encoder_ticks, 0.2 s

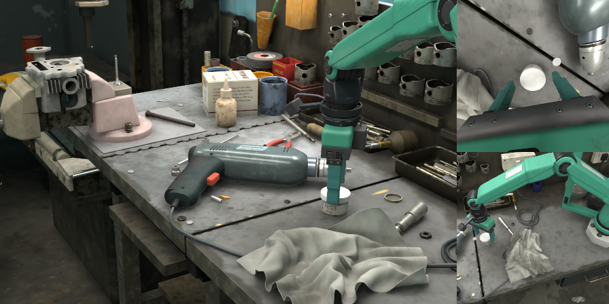R joints 57 51 69 60 -57, 325 -495 49, 0 0 -100, 0 -100 0, 76. Camera 230 610 561, 23 -90 -38, -97 -25 0
2693,2627,2829,2735,1403,76

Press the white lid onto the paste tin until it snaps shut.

2693,2577,2832,2783,1403,76
